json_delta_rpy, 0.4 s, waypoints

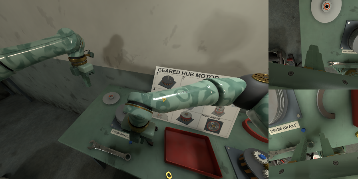R 333 31 82, 0 0 -100, -18 -98 0, 31. L 517 328 193, 0 0 -100, -33 -94 0, 0. Base. Camera 175 18 483, 76 13 -64, 17 -99 0

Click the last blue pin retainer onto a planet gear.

{"right": {"position": {"x": -0.2, "y": -2.6, "z": 0.1}, "rotation": {"roll": 0.3, "pitch": -0.1, "yaw": 0.0}}, "left": {"position": {"x": -0.3, "y": -3.0, "z": 0.9}, "rotation": {"roll": 0.3, "pitch": 0.0, "yaw": 0.0}}, "base": {"forward": 0.9, "left": 5.7, "turn_left": 0.7}}
